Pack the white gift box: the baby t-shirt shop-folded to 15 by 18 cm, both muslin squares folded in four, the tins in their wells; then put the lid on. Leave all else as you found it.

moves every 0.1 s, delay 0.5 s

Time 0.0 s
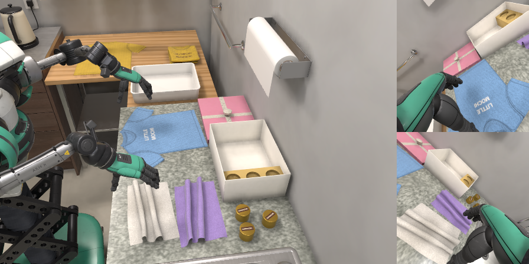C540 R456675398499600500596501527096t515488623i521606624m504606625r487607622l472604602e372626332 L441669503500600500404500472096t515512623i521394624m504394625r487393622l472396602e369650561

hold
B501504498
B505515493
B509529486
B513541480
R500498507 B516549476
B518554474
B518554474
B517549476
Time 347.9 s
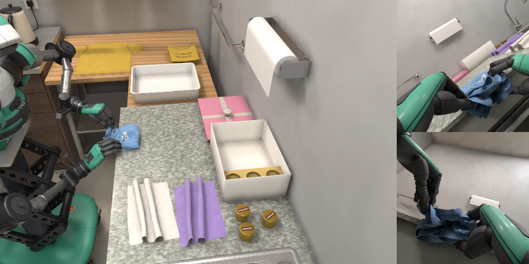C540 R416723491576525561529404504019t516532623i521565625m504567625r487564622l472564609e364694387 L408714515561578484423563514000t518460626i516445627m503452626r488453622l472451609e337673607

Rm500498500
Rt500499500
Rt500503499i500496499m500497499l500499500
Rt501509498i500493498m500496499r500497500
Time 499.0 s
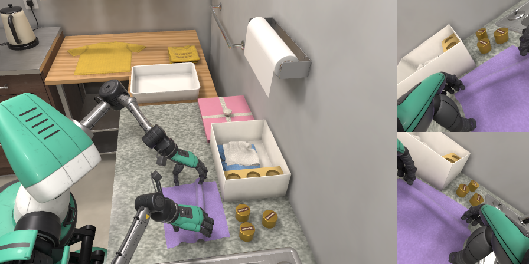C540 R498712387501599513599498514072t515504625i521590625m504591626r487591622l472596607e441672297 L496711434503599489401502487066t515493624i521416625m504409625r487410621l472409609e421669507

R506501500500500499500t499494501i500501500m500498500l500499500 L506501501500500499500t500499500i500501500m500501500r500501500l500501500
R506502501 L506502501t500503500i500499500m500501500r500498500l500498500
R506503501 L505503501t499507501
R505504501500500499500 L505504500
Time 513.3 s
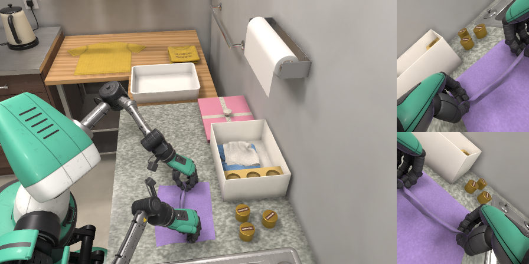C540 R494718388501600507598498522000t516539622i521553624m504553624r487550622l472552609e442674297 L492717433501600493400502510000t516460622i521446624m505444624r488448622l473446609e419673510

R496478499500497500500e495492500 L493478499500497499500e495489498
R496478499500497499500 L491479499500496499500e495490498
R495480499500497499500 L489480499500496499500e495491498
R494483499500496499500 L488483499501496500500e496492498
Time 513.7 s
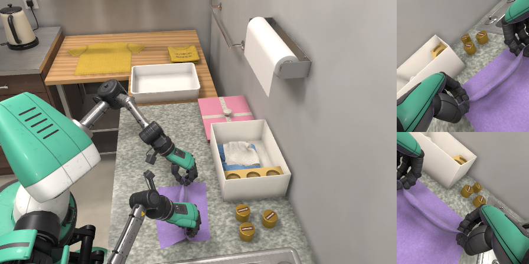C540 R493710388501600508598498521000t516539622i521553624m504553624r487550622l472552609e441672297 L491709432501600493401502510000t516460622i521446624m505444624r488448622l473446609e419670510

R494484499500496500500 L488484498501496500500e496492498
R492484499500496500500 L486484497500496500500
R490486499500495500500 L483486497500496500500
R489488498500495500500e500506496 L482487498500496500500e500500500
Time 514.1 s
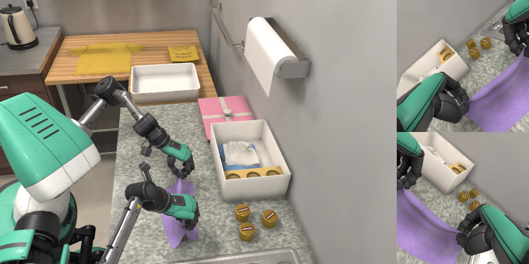C540 R492700387502600507597497525000t516540622i521553624m504553624r487550622l472552609e439669298 L488699432503600493400503505000t516460622i521446624m505444624r488448622l473446609e417666509

R489490498500496500500 L482490498500496500500e501501500
R490493499500496500500m500499500 L484493498500496500500e501501500
R492494499500497500500 L488494498500497500500e502501499
R495496499500498501500l500499500 L492496499500498501500e503502499
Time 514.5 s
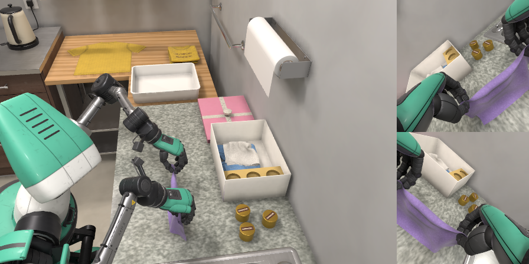C540 R489694387501600508595496531000t516540622i521553624m504553624r487550622l472552609e438667297 L482693431504600493400504499000t516460622i521446624m505444624r488448622l473446609e415663508

R498498500i499496499 L496498499e503501498
hold
hold
hold
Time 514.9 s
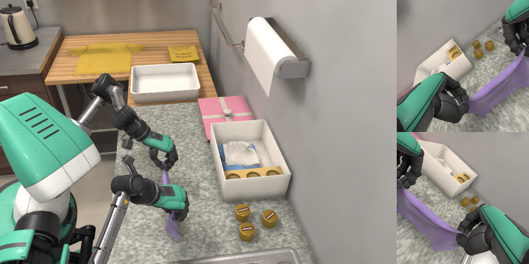C540 R484690386501600508593496537000t516540622i521553624m504553624r487550622l472552609e437669295 L474689430505600493400504493000t516460622i521446624m505444624r488448622l473446609e414663508

Rr500499500
hold
Rm500499500
hold
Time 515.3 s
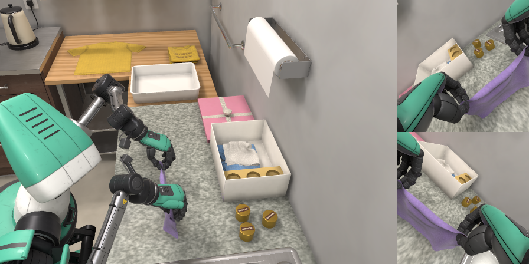C540 R483689386500600508592497538000t516539622i521553624m504553624r487550622l472551609e437669295 L473688430504600493400503492000t516460622i521446624m505444624r488448622l473446609e415663508

R499500500 L499500500
R496501500 L496501500
R494503499500499500500 L493503499500499500500
R492505498 L490505499
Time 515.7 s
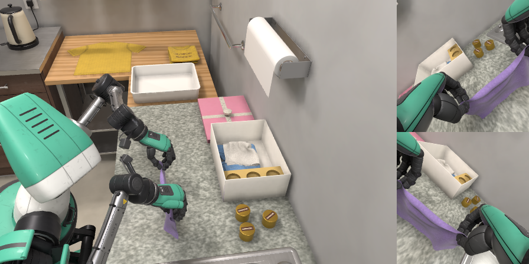C540 R483689386500600508592497538000t515539622i520553624m504553624r487549622l472551609e437669295 L473688430504600493400503492000t516460622i521446624m505444624r488448622l473446609e415663508

R491508498500499501500 L490508499500499501500
R494512500499499501500 L493512499500499502500
R499516501499499502500 L498515500500499502500
R506517501499500503500 L504517501500500503500
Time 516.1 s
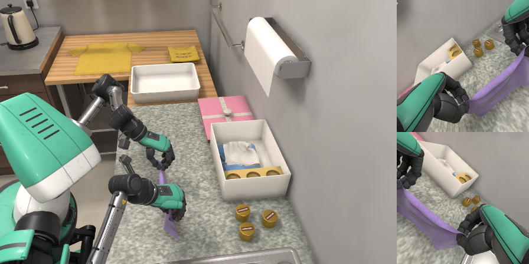C540 R482689386500600508592497538000t515539622i520553624m504552625r487549622l472551609e437669295 L472688430504600493400503492000t516460622i521446624m505444624r488448622l473446609e415663508

R510517501499500503500 L510517501500500503500
R515515502499499503500 L515515502500501503500
R519512502498498503500 L519512502499502504500
R520512503498499503500 L520512503499501504500
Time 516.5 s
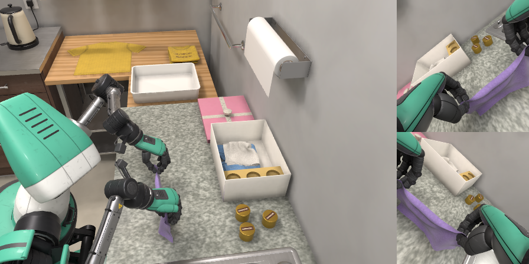C540 R480694386499600507592498540000t515539622i520553624m504552625r487549622l472551609e436671293 L469693429502600493400502490000t516460622i521446624m505444624r488448622l473446609e415664509

R519512503499499503500t500504499 L519512503500501503500e506503497
R518512503499499503500e508500508 L518512502500501503500
R518511503499499503500e508499509 L518511502500501503500
R518511503499499502500i500496499l500499500 L518511503500501503500
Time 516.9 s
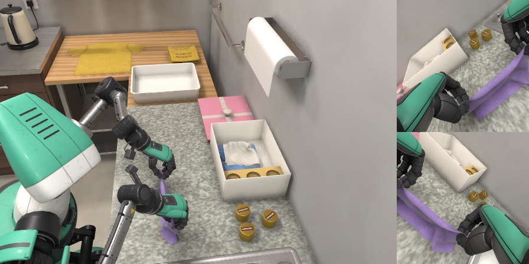C540 R485701386494600505591503541000t515539622i520553624m504552625r487549622l472551609e438673294 L474700430497600493400497491000t516460622i521446624m505444624r488448622l473446609e417667509

R518513502498499502500m500499499 L518513503499500503500
R519512502498500502500t501505499 L518512502499500502500
R518511503499500502500 L518512502500501502500
R517511503499499502500m500499500 L517511503500501502500
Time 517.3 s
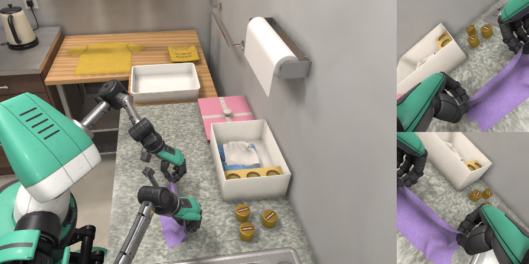C540 R492706387489599503590508542000t515539622i520553625m504552625r487549622l472551609e443674298 L481704431492599493401492493000t516460622i521446624m505444624r488448622l473446609e421669508

R515511502499499502500i500495499m500498500r500499500 L516510502500501502500
R513510502 L514509502
R511507502500500501500t500506498l500499500 L511508502500500501500
R508505501i499494498m500498499r500499500 L507506501
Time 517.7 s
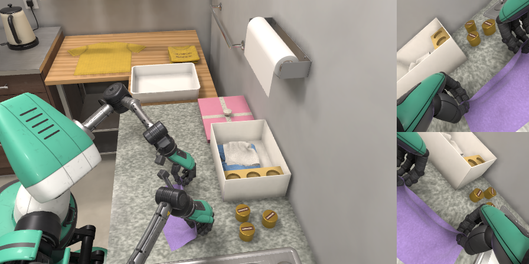C540 R501712389485599500589514543000t515540623i521553625m504552624r487549622l472550609e447675302 L490710432487599492401486494000t516460622i521446624m505444624r488448622l473446609e424672506

R505503501 L504503501
R502501500 L502501500
hold
hold
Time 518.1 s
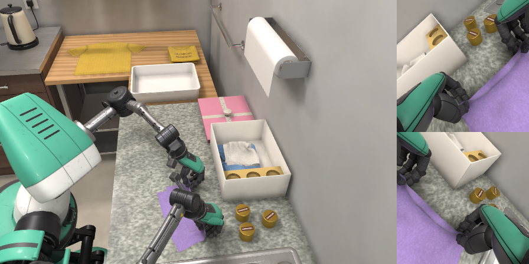C540 R508716390482598499588517544000t516539623i521552626m504552625r487548622l472550609e450676306 L497715433484598493402483495000t516460622i521446624m505444624r488448622l473446609e428674503

hold
hold
hold
hold
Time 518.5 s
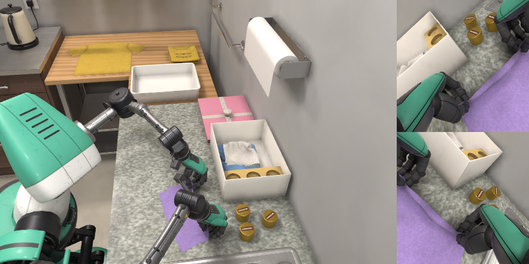C540 R509717390481598499588517544000t515539623i521552626m504551625r487547622l472549609e452677308 L498717433483598493402483495000t516460622i521446624m505444624r488448622l473446609e429675503

hold
L501498501i500502500l499499500
R500499500 L502498501500500499500t500506501i500494501m499493501r499492501l498492501
L504497501500500498500t499519503i500481502m499483502r500481501l498482502
L504496501500500497500t499527502i500477501m500478501r500477500l500473500
R499499500 L502494501500501497500t499522501i500478500m500483500r501478499
L499492501500502496500m500489500l502487498
L497491501500502495500t500505500m500495500l501495499e492495506
L496491501500502495500
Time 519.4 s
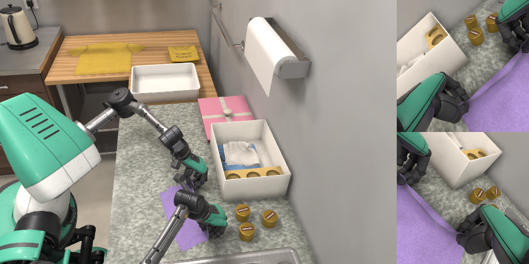C540 R509717390482598499588517544000t515539623i521552626m504551625r487547622l472549609e452677308 L499716434484598493401484495001t516461622i521446624m504443624r487446622l472444609e429675503

L493494500500503495500
L489499500500504496500
L485500500501504496500
L481500500501505495500
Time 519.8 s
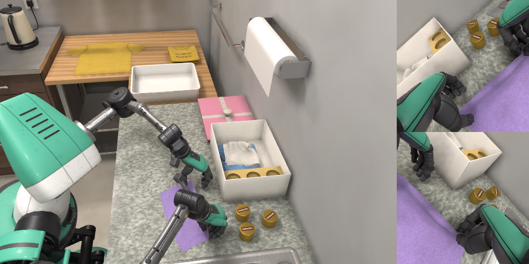C540 R509717390482598499588517544000t515539623i520552626m504551625r487547622l472549609e452677308 L500714434489599493401488496051t515486624i521420625m504420625r488420622l472418610e428675504

L479499500500505495500
L480500499500504496500
L485500499500503497500
L490501499500502498500
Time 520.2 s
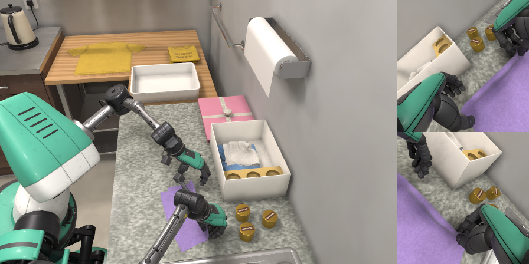C540 R509717390482598499588517544000t515539623i520552626m504551625r487547622l472549609e451677308 L497712434496600493400496501055t515488624i521418625m504418625r488418622l472416609e425674507

L495503500
R500500500499499500500 L498506500500500499500
L499508500500500499500
R500500500500500500500 L499508500
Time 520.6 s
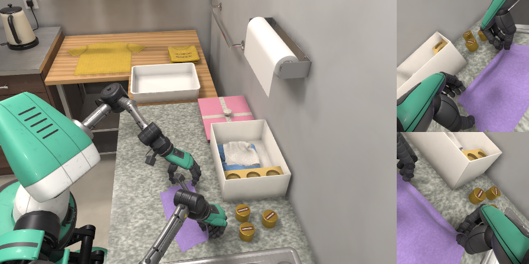C540 R509717390482598499588517544000t515539623i520552626m504551625r487547622l472549609e451677308 L489712434503600494400503507055t515488624i521418625m504418625r488418622l472416609e419676512

L500506500
L500504500e499499500
R499499500e499498500 Le498496500
hold
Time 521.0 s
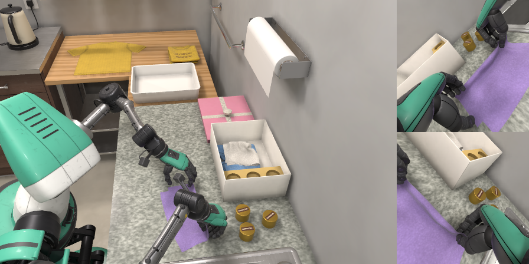C540 R509717390482598498588517544000t515539623i521552626m504551625r487547622l472549609e452677308 L487713434505600494401506509055t515488624i521418625m504418625r488418622l472416609e418677514

L499499500500500499500
hold
hold
L501502499500500501500
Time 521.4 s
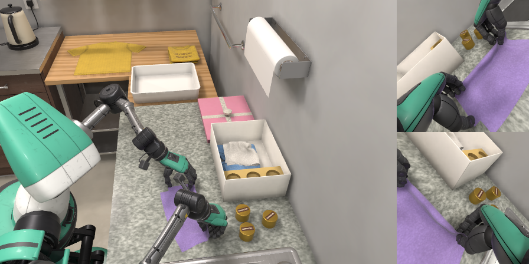C540 R509717390482598498588517544000t515539623i520552626m504551625r487547622l472549609e452677308 L487716434506600494401506509055t515488624i521418625m504418625r488418622l472416609e417678514

L501504499500500502500
L500504500
L500504500
hold
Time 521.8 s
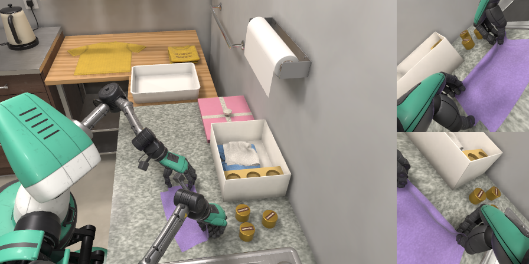C540 R509717390482598498588517544000t515539623i520552626m504551625r487547622l472549609e451676308 L487716434506600494401507509055t515488624i521418625m504418625r488418622l472416609e417677514

hold
hold
L501502500500499500500t501505500i500495500m500495500r500495500l500495500
L503502501500497500500t501512500i500490500m500489500r500489500l500491499
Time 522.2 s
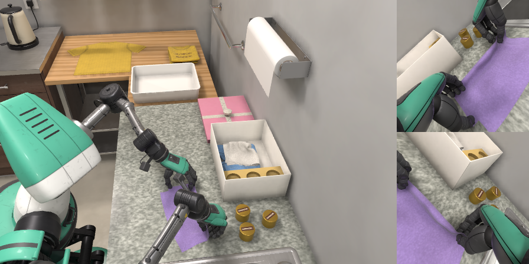C540 R509717390482598498588517544000t515539623i520552626m504551625r487547622l472549609e451676308 L487718434504600494401505509055t515488624i521418625m504418625r488418622l472416609e418678514

L504502501501496500500t501518499i500486500m500486500r500485500l500489497
L503502501501496500500t501518499l500492497
L503501501500496500500t501514498r500495500
L503500501500496500500
L503500501500496500500t500502499
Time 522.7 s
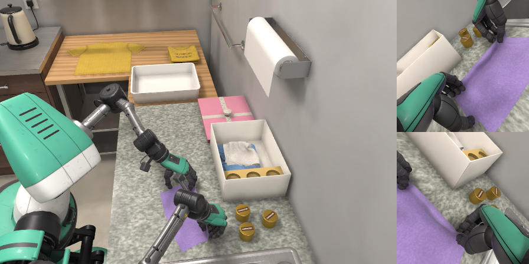C540 R509717390482598498588517544000t515539623i520552626m504551625r487547622l472549609e451676308 L487718434504600494400505509057t514489624i521417625m504417625r488417622l472414609e418678513

L503500501500497500500t500499500
L503500501500497500500t499496501
L503500502500496500500t499494502
Lt499493502
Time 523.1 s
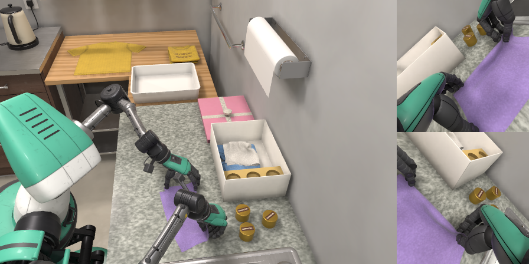C540 R509717390482598498588517544000t515539623i520552626m504551625r487547622l472549609e451676308 L489718434504600495400504503090t516509624i521403625m504404626r488403622l472403606e419677512

Lt500493501
L500500500t500493501
Li500503501m500501500r500504500l500503501
Lt500492502i500506501m500503500r500507500l500506502
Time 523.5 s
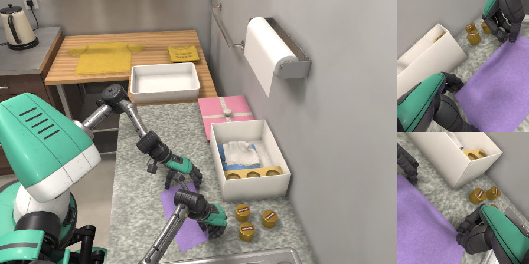C540 R509717390482598498588517544000t515539623i520552626m504551625r487547622l472549609e451676308 L490719435504600495400504497092t516510623i521403625m504404625r488403622l472403606e421677511

Lt500494501
L500499500500501497500t500496501i500502500m500501500
L500498499500502493500t500499500
L498497499500502489500t500501500r500501500
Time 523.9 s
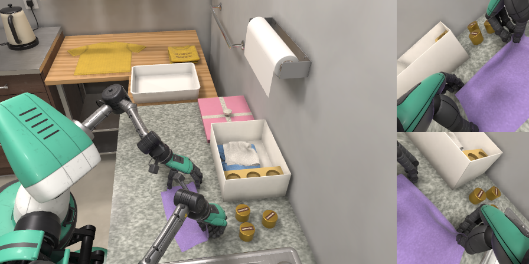C540 R509717390482598498588517544000t515539623i520552626m504551625r487547622l472549609e451676308 L491718435503600495400503495085t515504624i521403625m504404625r488403622l472403606e421677511

L497496499500502488500i500499500
L498498499500502491500t500502499i500495499m500497500r500493500l500495498
Lt500503499l500494498
L500501500m500498500
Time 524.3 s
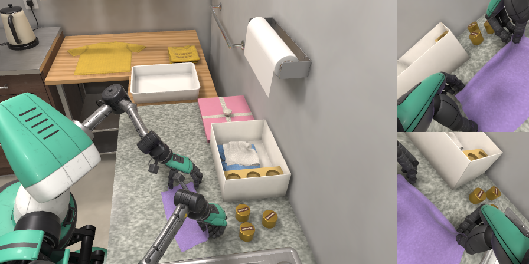C540 R509717390482598498588517544000t515539623i520552626m504551625r487547622l472549609e451676308 L491718435505600495400505496077t515500625i521409626m504406625r488409622l472408608e421677511

hold
Lt500500499i500503501m500501500r500501500
L498501499500501499500t500493500i500509500m500507500r500507500l501504502
L497501499500503498500t500488500i500513500m500512500r500511500l501509503
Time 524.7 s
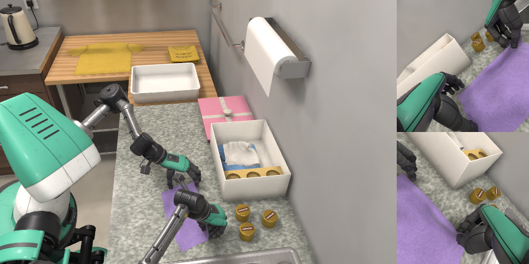C540 R509717390482598498588517544000t515539623i520552626m504551625r487547622l472549609e451676308 L491716435519598495402519498081t515502625i521406626m504405625r488409622l472408608e418678514

L497501499500503498500t500486501i500511500m500512500r500511500l501510503
L496501499500503498500t500488500i500505500m500511500r500511500l500509502
L496501499500503497500t500496500i500505500m500505500r500505500l500506500
L496500499500503497500t500497500i500504500m500504500r500504500l500505500
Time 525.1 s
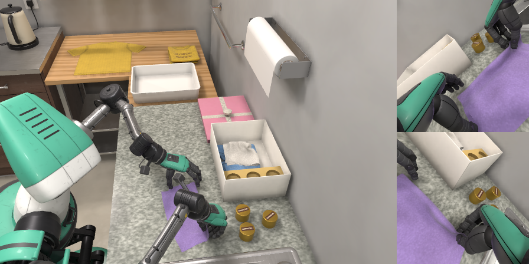C540 R509717390482598498588517544000t515539623i520552626m504551625r487547622l472549609e451676308 L491716435519598495402519499084t515503624i521403625m504403625r488403622l472402606e418678514

L496500499500503498500i500502500m500501500r500505500l500506500
L496501499500503498500t501488499i500506500m500504499r500506500l500506500
L496501499500503497500t500501500i500501500m500501500r500501500l500501500
L496500499500504497500t500502500r500498500l500497500
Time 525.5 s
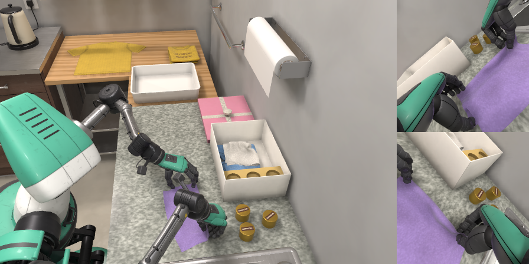C540 R509717390482598498588517544000t515539623i520552626m504551625r487547622l472549609e451676308 L489716435521598494402521503058t515489625i521417625m504417626r488416622l473413609e416679515

L497500500500504499500
L497502500500503503500t500505500
Re501500500 L499504500501502509500e503494497
Re501500500 L501505500501500514500t500505500e509491492
